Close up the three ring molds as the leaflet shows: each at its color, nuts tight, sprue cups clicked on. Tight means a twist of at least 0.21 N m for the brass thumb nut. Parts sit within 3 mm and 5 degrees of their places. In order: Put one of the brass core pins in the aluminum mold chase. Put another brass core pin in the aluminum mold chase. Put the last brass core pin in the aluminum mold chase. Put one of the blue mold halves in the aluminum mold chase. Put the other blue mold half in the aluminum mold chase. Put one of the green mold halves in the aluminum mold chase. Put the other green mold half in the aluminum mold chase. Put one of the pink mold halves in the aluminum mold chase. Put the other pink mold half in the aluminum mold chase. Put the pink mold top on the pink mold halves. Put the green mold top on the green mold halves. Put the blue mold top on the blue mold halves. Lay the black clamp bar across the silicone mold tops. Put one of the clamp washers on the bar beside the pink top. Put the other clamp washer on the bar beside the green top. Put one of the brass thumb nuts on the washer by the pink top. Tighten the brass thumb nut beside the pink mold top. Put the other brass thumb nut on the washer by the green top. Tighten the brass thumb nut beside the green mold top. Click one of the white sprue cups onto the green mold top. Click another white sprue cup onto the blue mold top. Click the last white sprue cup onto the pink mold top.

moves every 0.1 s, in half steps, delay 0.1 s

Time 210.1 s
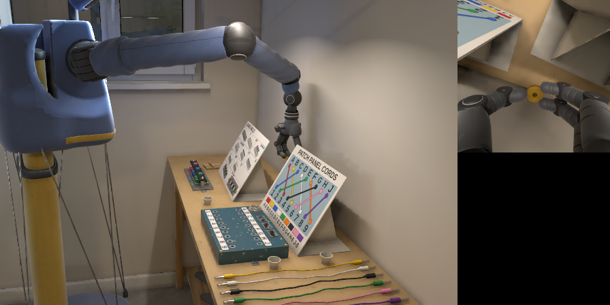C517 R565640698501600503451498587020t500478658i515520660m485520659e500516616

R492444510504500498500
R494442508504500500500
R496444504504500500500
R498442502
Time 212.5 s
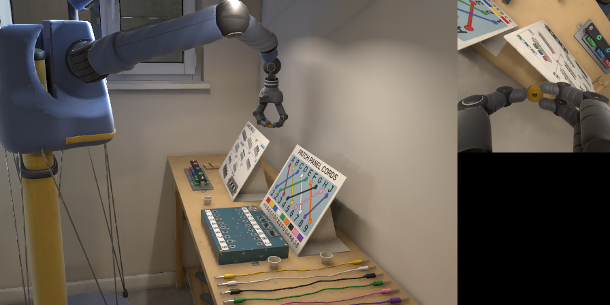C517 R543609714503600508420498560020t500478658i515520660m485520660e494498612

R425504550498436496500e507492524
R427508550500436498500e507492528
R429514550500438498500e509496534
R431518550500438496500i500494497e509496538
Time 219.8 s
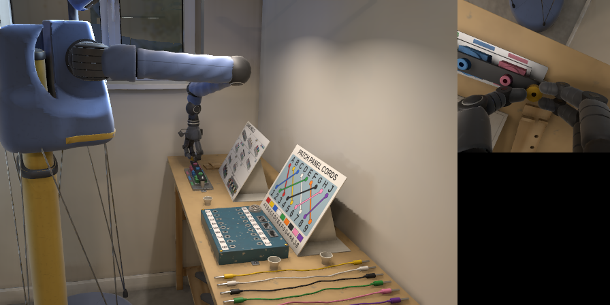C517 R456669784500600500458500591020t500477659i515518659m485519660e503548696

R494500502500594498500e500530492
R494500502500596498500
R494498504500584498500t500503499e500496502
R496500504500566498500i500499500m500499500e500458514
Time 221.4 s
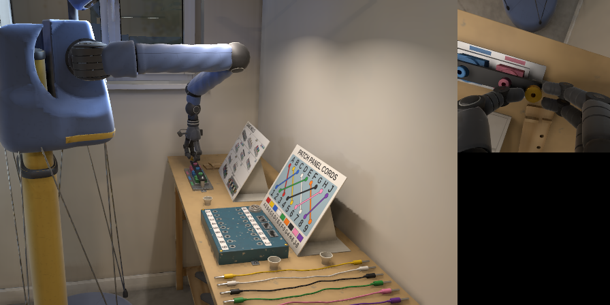C517 R456669785500600500451500587029t500473658i515524659m485525660e502534701

R496498502500402502500
R498496500500402500500t500501500e492466514
R498496500500404500500
R498496502500404500500e490466516
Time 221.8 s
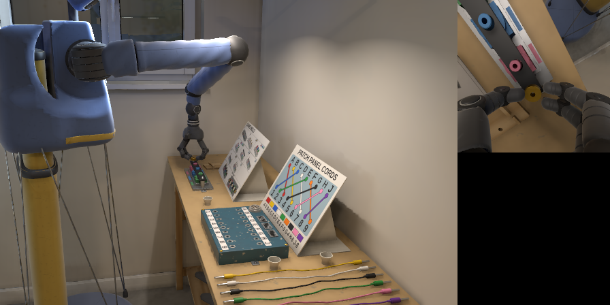C517 R456669785500600500405500532029t500473659i515525660m485525660e500527704

R498500500500404500500
R498496502500404500500e489468518
R496498500498402500500
R498498502500400500500e485464522
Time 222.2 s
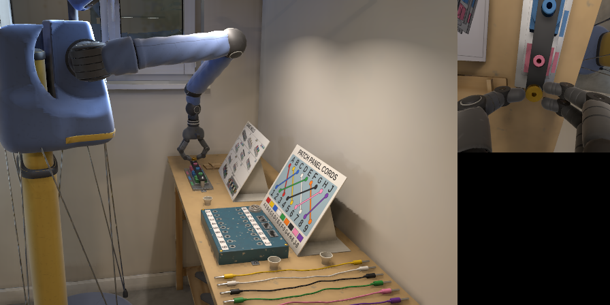C517 R456669785500600500408500461029t500474659i515525660m485525660e498519708

R498498502500400502500
R498496500500400500500
R496496500500398500500e483466522
R496498500500398500500
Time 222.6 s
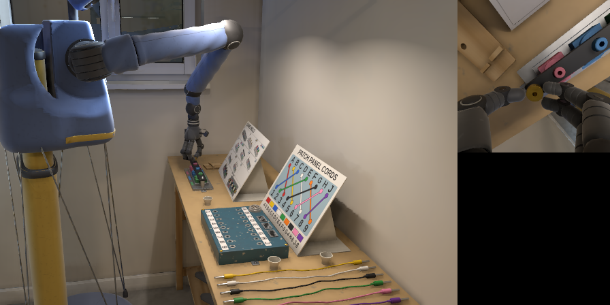C517 R456669785500600500460500408029t500474659i515525660m485525660e495511713

R498498500498398500500e479466527
R498498500498398500500
R496496502500400502500t500502500i500497500m500497500
R498496500500414502500t500501499i500499499m500499499e500498498
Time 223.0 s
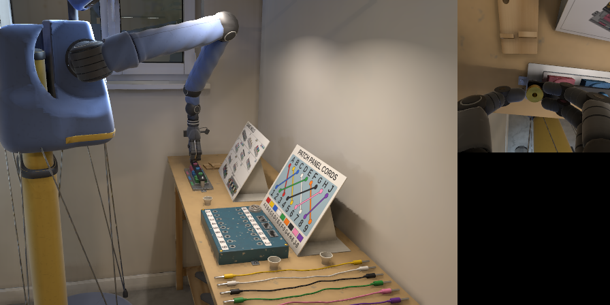C517 R456669785501600500535500406029t500474659i515525660m485525660e490503720

R498498500500432500500t500505498i500495498m500495498e523534473
R498500500500462500500t500504500i500496500m500496500e525544473
R498498500500486500500t500504499i500496499m500496499
Rt500508496i500493497m500493497
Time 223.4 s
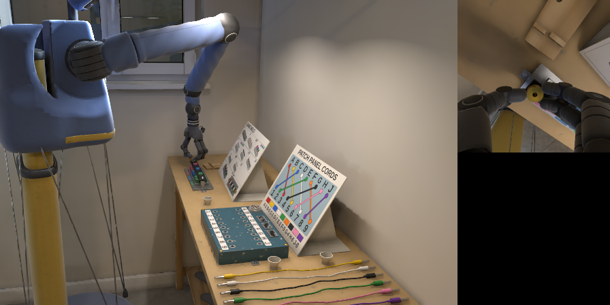C517 R456669785500600500575500434022t500477658i515521659m485521659e492506717

Rt500512493i500491495m500491495
Rt500510495i500492496m500493496
Rt500508496i500492497m500492497
R498498500500510500500t500505499i500495499m500495499e512520486
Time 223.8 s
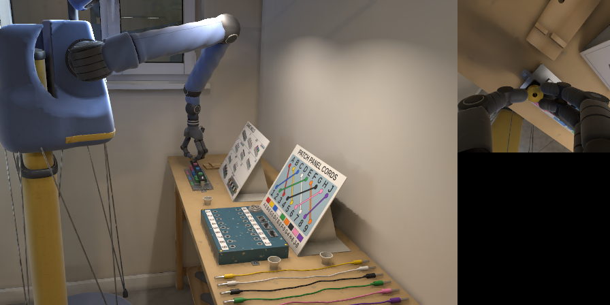C517 R456669785500600500576500435019t500479657i515520659m485520659e492507717

R498498500500530500500t500504499m500496499e525552469
R498498500500554500500i500496499
R498500500500580500500t500503498
R496500502500596498500i500497498
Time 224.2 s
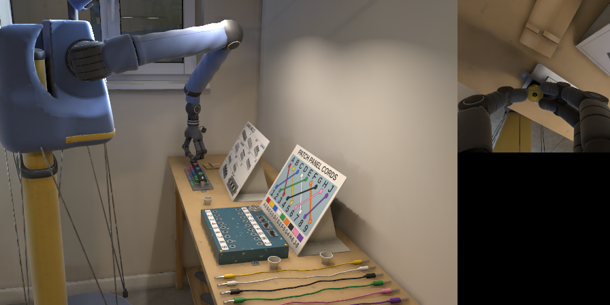C517 R456669785500600500561500421019t500479658i515519660m485520660e496513712

R496500502500602498500t500503499i500498499m500498499
R496500502500600500500t500502499
R496500500502602500500e511538480
R494500500500602498500
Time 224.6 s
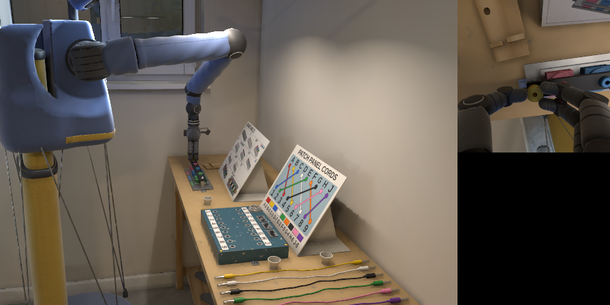C517 R456669785500600500492500400019t500478658i515520660m485520660e499522707

R494498502500598498500
R494498502500596500500t500503499
R494498502500598500500e508540484
R494500502500598498500
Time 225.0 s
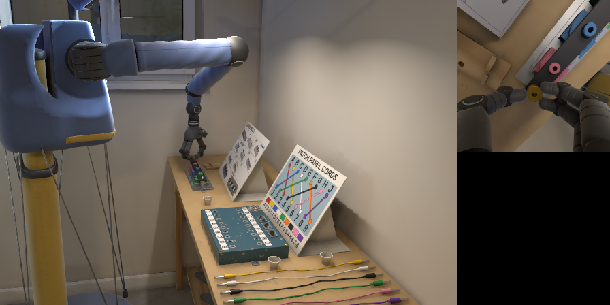C517 R457669785500600500426500432019t500478658i515520660m485519659e501530703

R494500502500594498500e506532488
R494498502500592498500e506528488
R494500502500592498500
R494500504500592500500e502512496
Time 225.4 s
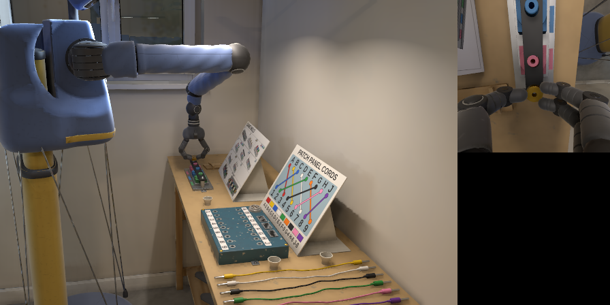C517 R457669785500600500400500498019t500478658i515519660m485519659e502536700

R494498504502594500500
R494498504500594498500
R494500502500596498500e502534492
R494500504500596500500m500500501
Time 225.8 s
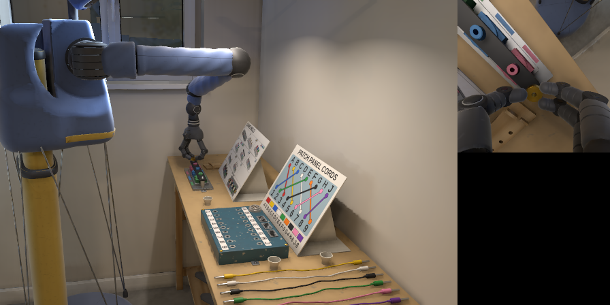C517 R456669784500600500422500563019t500477658i515519659m485518659e503541698

R494500504500598500500e502532490
R494500502500596498500
R494500504500598498500t500503499
R494500504500596500500i500500499m500500499e502530488
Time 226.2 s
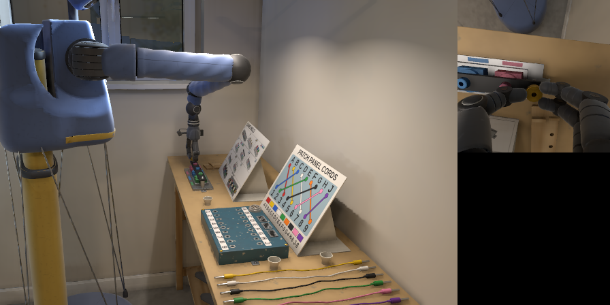C517 R456669784500600500484500599019t500477658i515519659m485519660e503547696

R494498504502590500500e500510496
R494498504500572498500e498476512
R496498504500550498500t500501500i500500501e498456516
R496498504500524500500t500499500m500499500
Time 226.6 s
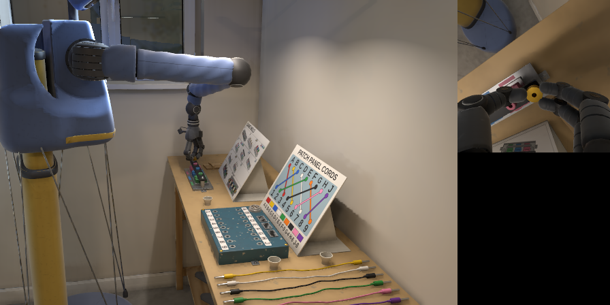C517 R456669784500600500546500589020t500477658i515519659m485520659e503548696

R496498504500496500500t500498500i500501500m500501500
R496500502500468500500t500497500i500503500m500502501
R498498502500442500500t500497500i500504500m500504501
R498498500500420500500i500503500m500503500e498472508
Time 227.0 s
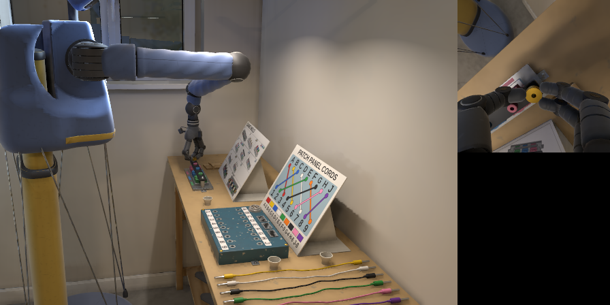C517 R456669785500600500547500589023t500475658i515520659m485520659e503544698

R498498500500406500500m500502500
R498498502500402500500
R498496502500402500500e496470510
R498496500498404500500
